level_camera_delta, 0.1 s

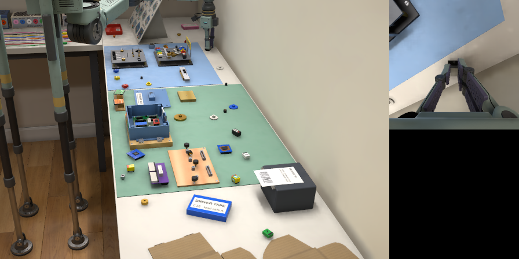R 84 770 2284, 4 100 -2, 36 0 93, 15. Base. Camera 1578, 1 48 88, 100 -2 0

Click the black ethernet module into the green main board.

R500490500500500500492 B500500500
